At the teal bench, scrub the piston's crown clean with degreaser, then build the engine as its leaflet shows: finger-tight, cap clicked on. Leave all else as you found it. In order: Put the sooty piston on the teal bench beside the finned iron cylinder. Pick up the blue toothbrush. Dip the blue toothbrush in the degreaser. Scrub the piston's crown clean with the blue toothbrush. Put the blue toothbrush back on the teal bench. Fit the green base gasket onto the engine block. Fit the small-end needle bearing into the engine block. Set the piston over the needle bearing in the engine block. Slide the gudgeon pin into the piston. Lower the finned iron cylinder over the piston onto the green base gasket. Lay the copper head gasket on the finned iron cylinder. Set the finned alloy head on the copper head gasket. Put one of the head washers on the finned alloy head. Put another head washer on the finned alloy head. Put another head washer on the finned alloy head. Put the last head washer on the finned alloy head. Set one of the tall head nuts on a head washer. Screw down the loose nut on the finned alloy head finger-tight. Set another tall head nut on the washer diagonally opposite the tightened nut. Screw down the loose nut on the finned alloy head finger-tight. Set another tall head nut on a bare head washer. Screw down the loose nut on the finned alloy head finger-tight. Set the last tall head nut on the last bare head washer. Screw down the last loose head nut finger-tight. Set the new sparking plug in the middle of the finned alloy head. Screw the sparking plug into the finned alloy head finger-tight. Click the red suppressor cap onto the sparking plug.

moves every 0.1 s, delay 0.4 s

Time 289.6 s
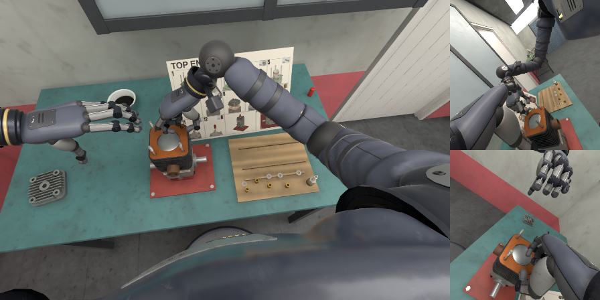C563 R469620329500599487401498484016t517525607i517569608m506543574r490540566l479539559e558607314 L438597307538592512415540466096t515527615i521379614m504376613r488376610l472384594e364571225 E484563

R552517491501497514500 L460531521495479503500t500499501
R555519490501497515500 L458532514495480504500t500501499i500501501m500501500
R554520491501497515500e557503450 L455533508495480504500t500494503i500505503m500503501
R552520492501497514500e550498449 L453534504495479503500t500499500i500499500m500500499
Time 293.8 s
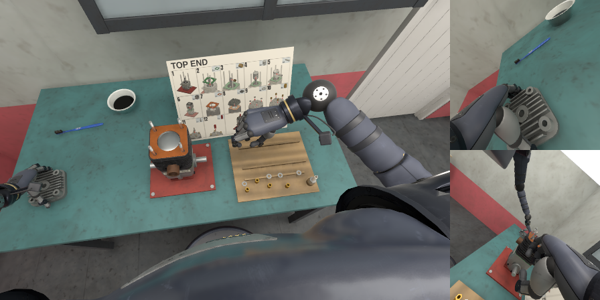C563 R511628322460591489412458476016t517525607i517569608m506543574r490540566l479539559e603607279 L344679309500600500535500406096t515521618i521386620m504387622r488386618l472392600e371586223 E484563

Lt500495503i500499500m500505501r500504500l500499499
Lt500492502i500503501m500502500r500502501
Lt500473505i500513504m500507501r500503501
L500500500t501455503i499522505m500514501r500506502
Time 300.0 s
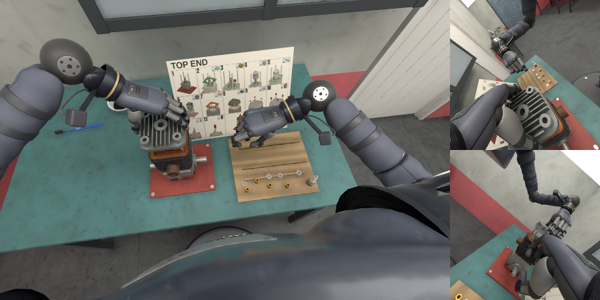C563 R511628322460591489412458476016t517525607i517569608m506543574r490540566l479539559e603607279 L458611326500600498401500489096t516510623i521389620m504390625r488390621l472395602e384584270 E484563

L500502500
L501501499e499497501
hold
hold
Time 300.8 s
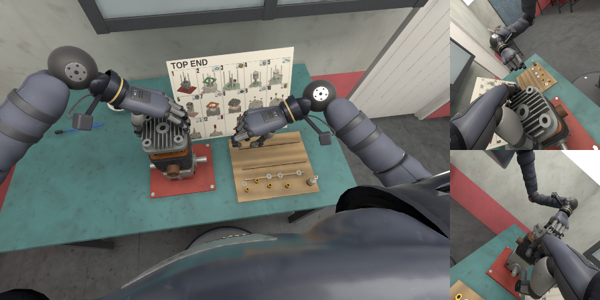C563 R511628322460591489412458476016t517525607i517569608m506543574r490540566l479539559e603607279 L458615326500600497401500488096t516510623i521389620m504390625r488390621l472395602e384585270 E484563

L500508499
L500511499
L500511500500500501500t497462500m501524502r501519504
L500510500
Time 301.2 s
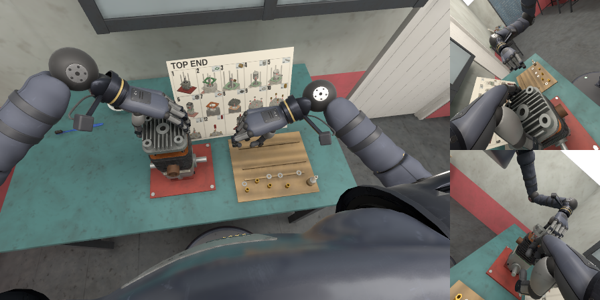C563 R511628322460591489412458476016t517525607i517569608m506543574r490540566l479539559e603607279 L458616326500600497401500488096t516510623i521389620m504390625r488390621l472395602e384585269 E484563

L500507500
L500505499
L500502499
hold
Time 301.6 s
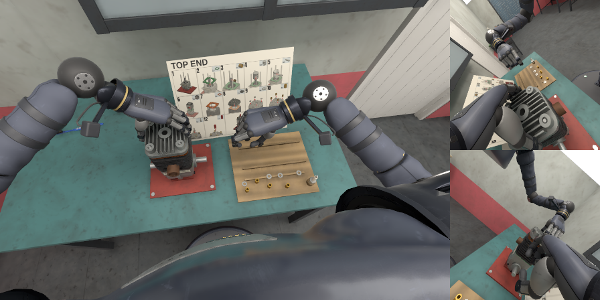C563 R511628322460591489412458476016t517525607i517569608m506543574r490540566l479539559e603607279 L458621326499600497401499488096t516510623i521389620m504390625r488390621l472395602e385587268 E484563

L500499500
hold
hold
L500500500t497481503i500514505m500512502r501509503
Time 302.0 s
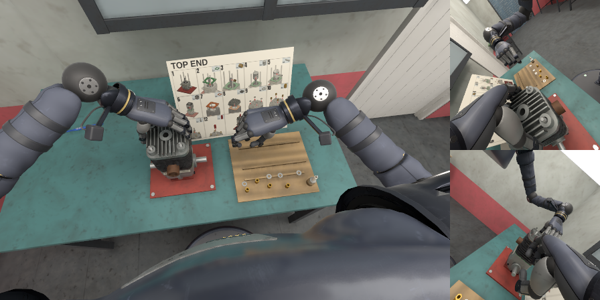C563 R511628322460591489412458476016t517525607i517569608m506543574r490540566l479539559e603607279 L458624326500600497401499488096t516510623i521389620m504390625r488390621l472395602e385588268 E484563

Lt499500500i500500501m500500501r500500501
Lt500501500i500499499m500499499r500499499l500498499
Lt500501500i500499498m500497498r500498498l501500500
Lt500501500i500498497m500496497r500497497l500496497
Lt500505498i500492494m500494495r500493495l500495496
Lt498513492i500489492m500495495r500493496l499490492
Lt496510493i500493496m500497497r500496498l499492494
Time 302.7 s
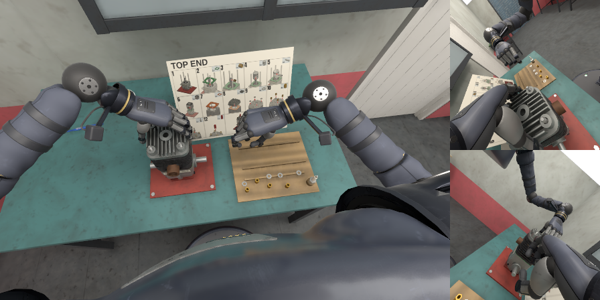C563 R511628322460591489412458476016t517525607i517569608m506543574r490540566l479539559e603607279 L458624326500600497401500488096t516514622i522386619m504388624r488389620l472394601e385588268 E484563

Lt499504496i499499500m500500499r500500499
Lt501499500i499504504l500498498
Li500506504
Lt501499501i500506504
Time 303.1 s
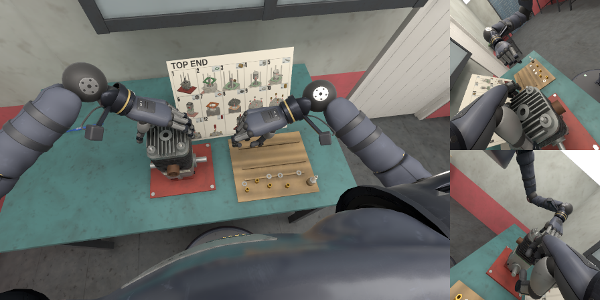C563 R511628322460591489412458476016t517525607i517569608m506543574r490540566l479539559e603607279 L458624326500600497401499488096t515523618i522377612m504382619r488381615l472389598e385588268 E484563

L500500499t500499501
hold
hold
hold
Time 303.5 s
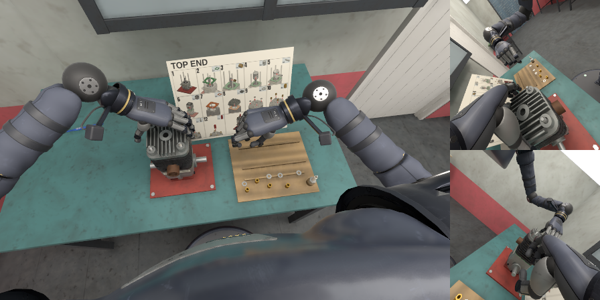C563 R511628322460591489412458476016t517525607i517569608m506543574r490540566l479539559e603607279 L458624326499600497401499488096t515524616i521381616m504383619r488382615l472386595e385588268 E484563

R506505500500500499500t500501500i500499500 L500496500
R513511500501500497500 L500492500
R525519500502500495500 L500484500
R535526499502500493500 L499477500
R541532499502500491500 L496472501501498499500
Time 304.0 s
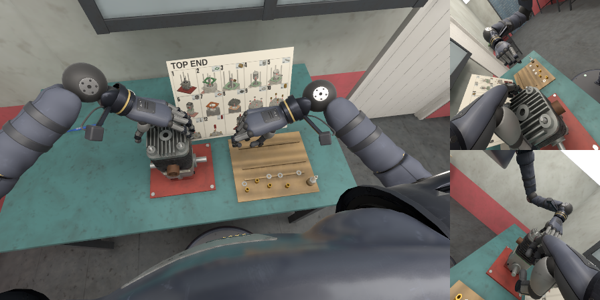C563 R511628322460591489412458476016t517525607i517569608m506543574r490540566l479539559e603607279 L458624326499600497401499488096t515523617i521384617m504383619r488382615l472386595e385588268 E484563

R543534500502500491500 L490470501502495497500
R543534500503500491500 L478467502503490493500
R543534499503500490500 L467465504505484491500
R543534499503500490500 L461464504506481489500
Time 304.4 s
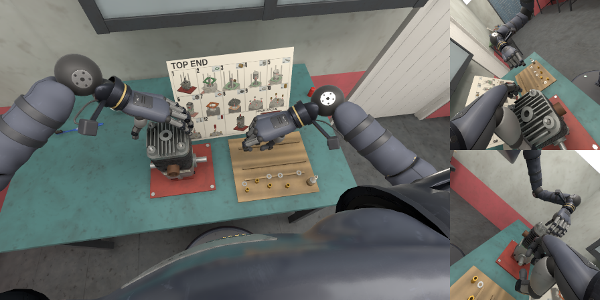C563 R521635322466594491410465475015t517526606i517568608m506543574r490540566l479539559e608604275 L458617326500600497401499488096t515523617i521384617m504383619r488382615l472386595e384586269 E484563

R543534500502500490500 L459464504507481488500
R543534500502500490500 L459464505507480488500
R541533500503501491500 L460465505506480489500
R532530499502501493500 L460465504506481489500
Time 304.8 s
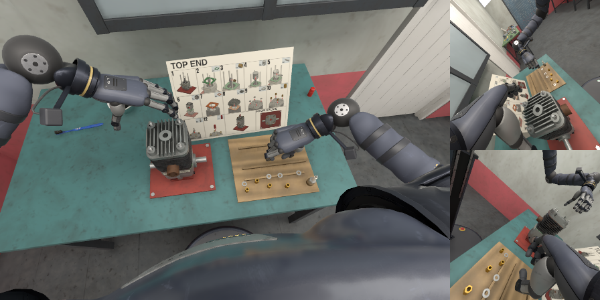C563 R540651322479598494406478474015t517526606i517568608m506543574r490540566l479539559e614598269 L449603327508600503404509474096t515523617i521384617m504383619r488382615l472386595e377581262 E484563

R520524499501500495500 L462467504506482489500e487482465
R509513500 L470474503505485491500
R502504500 L480483503503490494500
L491492502
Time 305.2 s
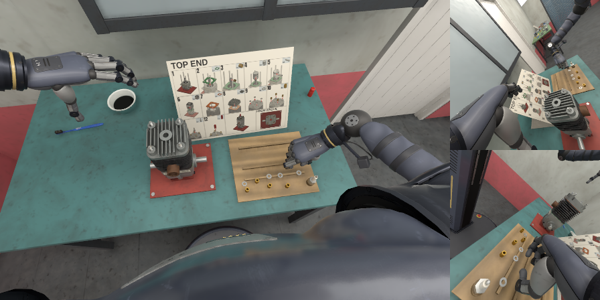C563 R559665322492600498404492474015t517526606i517568608m506543574r490540566l479539559e617595266 L433588330522596517419528449096t515523617i521384617m504383619r488382615l472386594e368576245 E484563

L498497501500498500500
hold
R500500500 L500500500500500500500
hold
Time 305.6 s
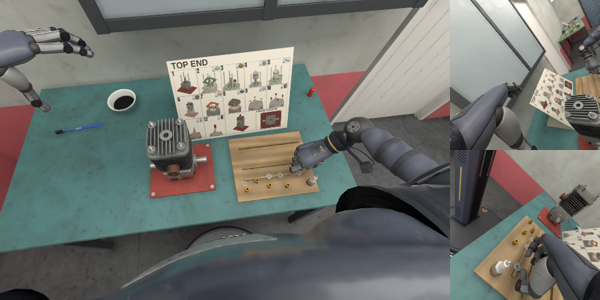C563 R565672322496600499403496474015t517526606i517568608m506543574r490540566l479539559e617596265 L420576332530591530436542436096t515523617i521384617m504383619r488382615l472386594e364570234 E484563

hold
hold
hold
R501506500
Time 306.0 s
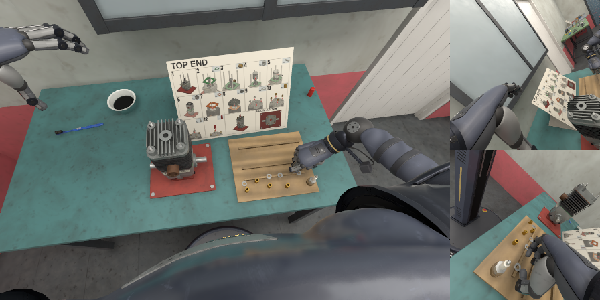C563 R565672322496600499403496474015t517526606i517568608m506543574r490540566l479539559e617596265 L419576332529591530437542435096t515523617i521384617m504383619r488382615l472386594e364570233 E484563

R501513500501500500500
R500517500
R500517501
R500513501
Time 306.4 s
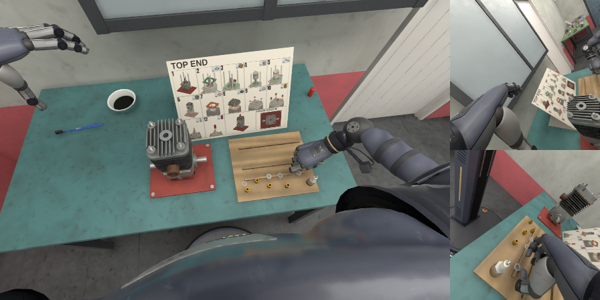C563 R565672322496600499403496474015t517526606i517568608m506543574r490540566l479539559e617596265 L419576332530591530437542435096t515523617i521384617m504383619r488382615l472386594e364570233 E484563

R500508500
R500503500
hold
hold
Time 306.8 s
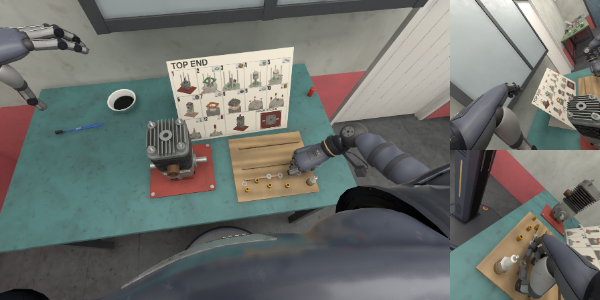C563 R565679322496600499403496474015t517526606i517568608m506543574r490540566l479539559e614599265 L419576332530591530437542435096t515523617i521384617m504383619r488382615l472386594e364570233 E484563

hold
Rt500504500i500495500
hold
Rt501504500i501495500
Ri501495500
Rt501502501i501495500
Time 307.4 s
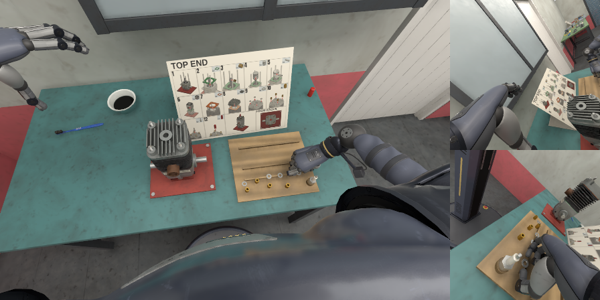C563 R565680322496600500403497474014t517526606i517568608m506543574r490540566l479539559e613600266 L419576332530591530437542435096t515523617i521384617m504383619r488382615l472386594e364570234 E484563

Rt500502501i500495500
Rt500503501i500495500
Rt500499500i500499499
R500501500t501502499i501497498m500500499r500500499l500500499
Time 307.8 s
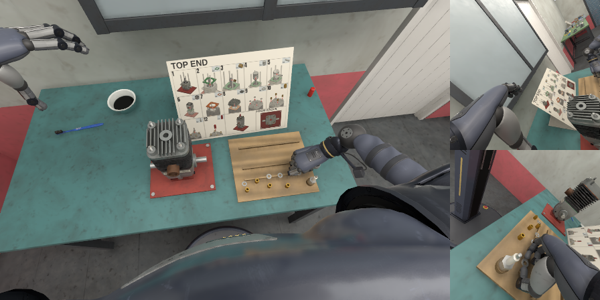C563 R565680322496600500403497474007t517530606i518562608m506543574r490540566l479539559e613600266 L419576332530591530437542435096t515523617i521384617m504383619r488382615l472386594e364570234 E484563

Rt501504498i501496497m500500497r500500497l500500497
R501500500l501500497
Rt500504498i501494497m500500497r500500497
Rm500500497r500500497l501501498
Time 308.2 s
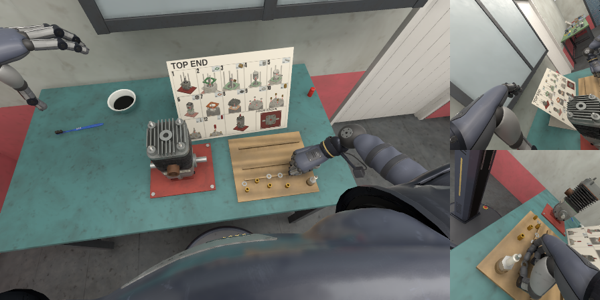C563 R565680322496600500403496474005t517531607i518559609m506543574r490540566l479539559e613600266 L419576332530591530437542435096t515523617i521384617m504383619r488382615l472386594e364570234 E484563

Rm500500497l500500498
Rm500500497r500500497l500500498
Rm500500497r500500497l500500498
hold
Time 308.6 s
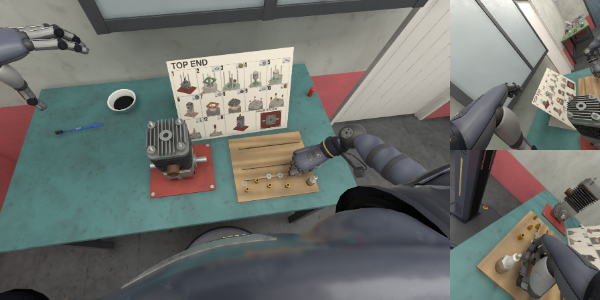C563 R565680322496600500403496474004t518532607i518560608m507543571r490540563l479539556e613600266 L419576332530591530437542435096t515523617i521384617m504383619r488382615l472386594e364570234 E484563

R500499500m500500497r500501498l500501498
R500497500
R499493500
R499489500m500501499r499501499l500501499
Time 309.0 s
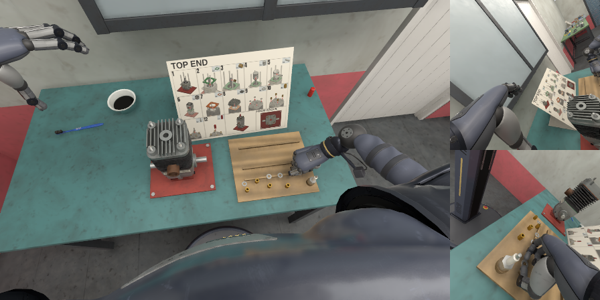C563 R565680322496600500403496474004t518532607i518560608m507543567r491540559l479540554e613600266 L419576332530591530437542435096t515523617i521384617m504383619r488382615l472386594e364570234 E484563

R494483500500501500500
R486478501
R475473503m500501499r500502499
R465468505500501499500
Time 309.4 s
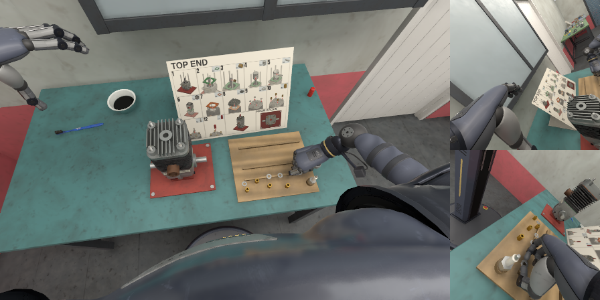C563 R565679322496600500403496474004t518532607i518559608m507543564r491541557l479541552e614599265 L419576332530591530437542435096t515523617i521384617m504383619r488382615l472386594e364570233 E484563

R458464505
R455463505500502500500
R454463505
R453463505500502500500
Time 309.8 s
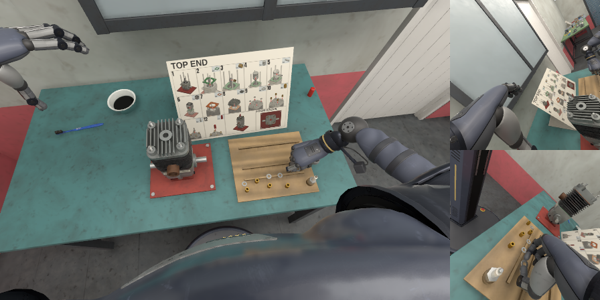C563 R559670322497600500403497475005t518532607i518559608m507545563r490542556l478541551e616597266 L419576332529591530437542435096t515523617i521384617m504383619r488382615l472386594e364570234 E484563

R453463505
R453463506499502500500
R453464506
R453464506500501500500e464515532
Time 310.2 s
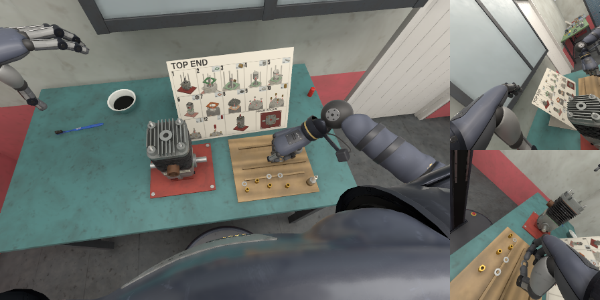C563 R540654325498600500403498477005t518532607i518559608m507545562r490543556l478541551e613599273 L419576332529591530437542435096t515523617i521384617m504383619r488382615l472386594e364570234 E484563

R453464505500502500500e460514533
R452464505
R452464505500502500500
R453464506 L500500500
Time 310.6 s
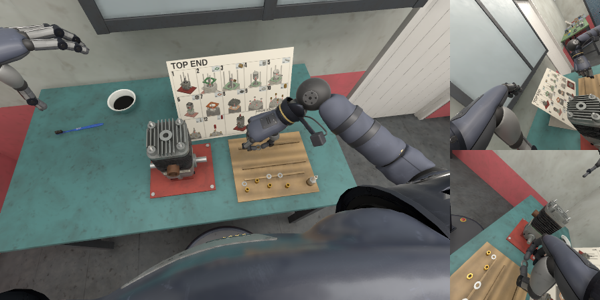C563 R520639327498600499402498480005t518532607i518559608m507545562r490543556l478541551e603605285 L419576332529591530437542435096t515523617i521384617m504383619r488382615l472386594e364570234 E484563

R452467506500501500500
R451472505500501500500
R449481505500502500500
R446491506e449495515
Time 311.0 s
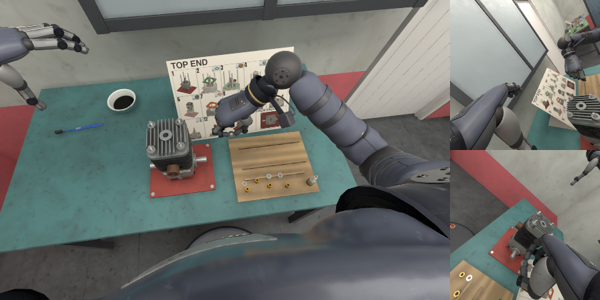C563 R500623329499600499402499482005t518532607i518559608m507545562r490543556l478541551e584608301 L419575332529591530437542435096t515523617i521384617m504383619r488382615l472386594e364570234 E484563

R444500506501502501500
R442506506e460486514
R448510506500501500500e472478519
R458513506500501500500e477483513
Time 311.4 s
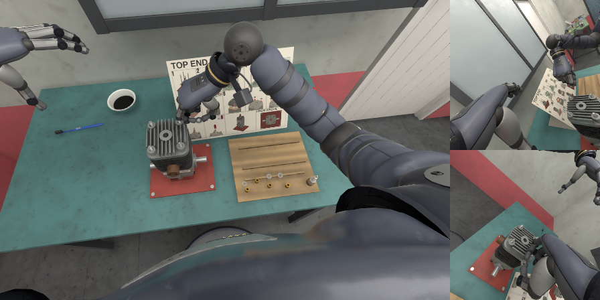C563 R479611332500600499401500484005t518532607i518559608m507545562r490543556l478541551e563606314 L419576332529591530437542435096t515523617i521384617m504383619r488382615l472386594e364570234 E484563

R473513504
R489512501501501501500
R499509500
hold
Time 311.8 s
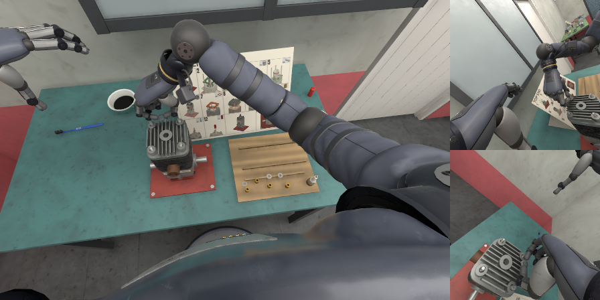C563 R455613334501600499401501486005t518532607i518559608m507545562r490543556l478541551e546600320 L419576332529591530437542435096t515523617i521384617m504383619r488382615l472386594e364570234 E484563

hold
hold
hold
hold
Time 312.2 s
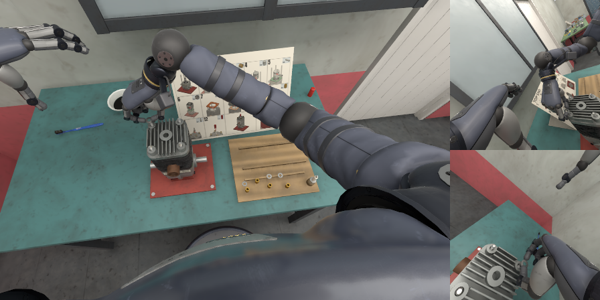C563 R448618335501600500401501487005t518532607i518559608m507545562r490543556l478541551e541599321 L419576332530591530437542435096t515523617i521384617m504383619r488382615l472386594e364570234 E484563

hold
R500500500
hold
hold
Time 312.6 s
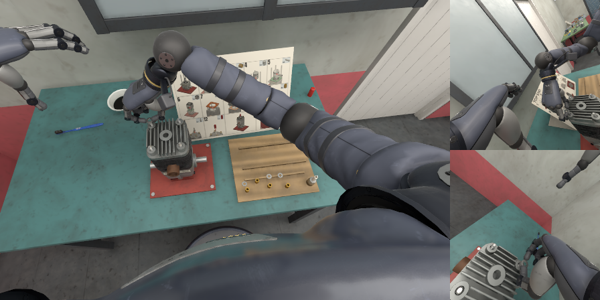C563 R448618335500600500401500487005t518532607i518559608m507545562r490543556l478541551e542599320 L419576332530591530437542435096t515523617i521384617m504383619r488382615l472386594e364570233 E484563

hold
R500500499498500499500
R500500499496500499500
R500501499497500499500
R500503499498500499500
R500504500t499504497i501494498
R500504500
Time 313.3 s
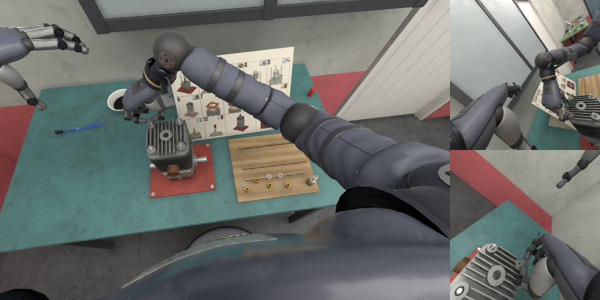C563 R448618335501600499401501487005t518532607i518559608m507545562r490543556l478541551e541599321 L419576332530591530437542435096t515523617i521384617m504383619r488382615l472386594e364570234 E484563

R500505500
R500506500
R500506500
R500504500
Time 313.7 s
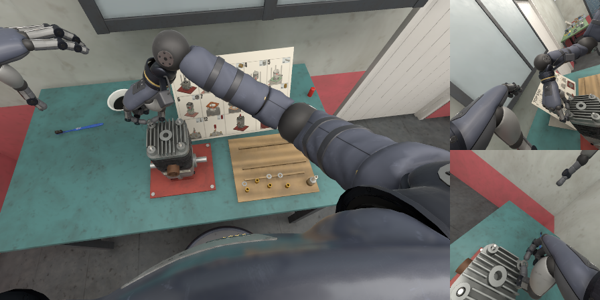C563 R448619335502600495401501487005t518532607i519559608m507545562r490543556l478541551e540599320 L419576332530591530437542435096t515523617i521384617m504383619r488382615l472386594e364570233 E484563

R500503500
R500501500
hold
hold
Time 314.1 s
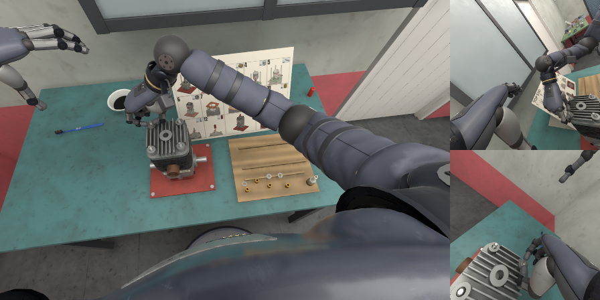C563 R448621335502600495401501487005t517532607i519559609m507545562r490543556l478541551e541600320 L419576332530591530437542435096t515523617i521384617m504383619r488382615l472386594e364570234 E484563

Rt500502499i500497499
Rt500501500i500499500
Rt500498500i500502500
Rt500497500i500503500
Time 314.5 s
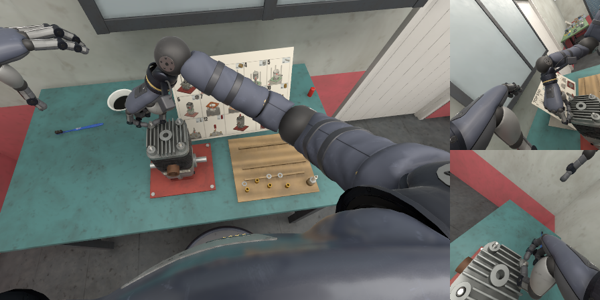C563 R448622335502600495401501487005t517532607i519560609m507545562r490543556l478541551e541600320 L419576332530591530437542435096t515523617i521384617m504383619r488382615l472386594e364570234 E484563

Rt500495500i500505500
Ri499507500m500499503r500499502l500499501
Rt500499500i499506499m500499506r500497503l501497503
Rr500498506l500498505
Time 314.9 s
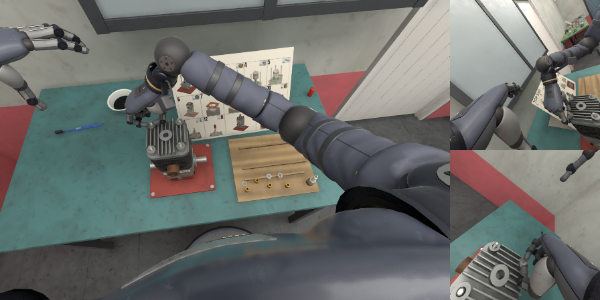C563 R448622335502600495401501487005t517532607i519560609m507545562r490543556l478541551e541600320 L419576332530591530437542435096t515523617i521384617m504383619r488382615l472386594e364570234 E484563

Ri499501499m500500506r500499504
Ri500499500m500500506l500500502
Ri500498500m500499505r500500502l501500502
hold
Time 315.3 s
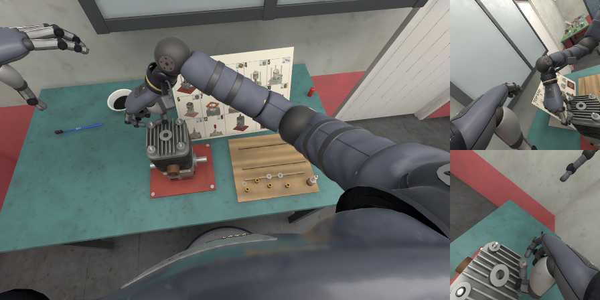C563 R448622335502600495401501487013t517527607i518567609m507544566r490541558l478540552e541600320 L419576332530591530437542435096t515523617i521384617m504383619r488382615l472386594e364570234 E484563

Rr500500502
R500497500t500498500i500502500r500500502l500500502
R500493500r500500502
R502486501501499500500r500500502
